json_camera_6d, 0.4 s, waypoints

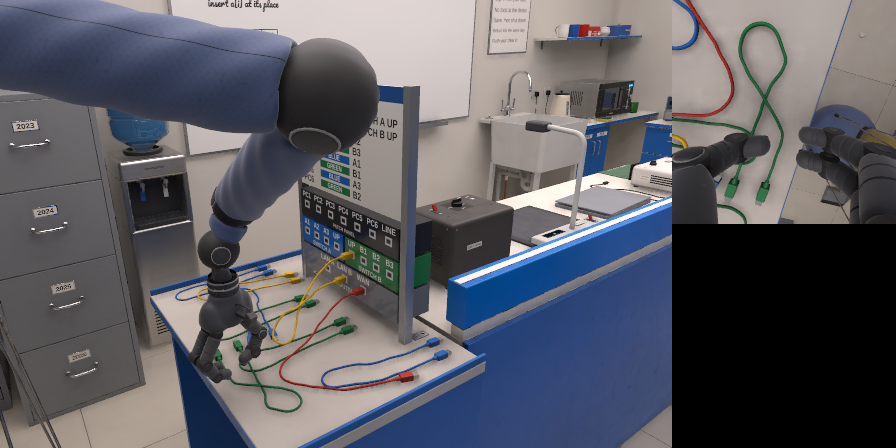R -209 295 1023, 3 94 34, -70 26 -66, 31, tips 0 -27 159, 15 26 160, -15 26 160. Base. Camera 1464, -2 -94 -34
{"arm": {"position": [-0.209, 0.295, 1.023], "rotation": [0.714, 0.213, -0.667, -0.700, 0.264, -0.664], "gripper": 0.031, "thumb": [0.000, -0.027, 0.159], "index": [0.015, 0.026, 0.160], "middle": [-0.015, 0.026, 0.160]}, "base": [0.000, 0.000, 0.000]}

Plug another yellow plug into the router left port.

{"arm": {"position": [-0.211, 0.265, 1.044], "rotation": [0.695, 0.218, -0.685, -0.717, 0.265, -0.644], "gripper": 0.024, "thumb": [0.000, -0.024, 0.159], "index": [0.015, 0.022, 0.160], "middle": [-0.015, 0.022, 0.160]}, "base": [0.000, 0.000, 0.000]}
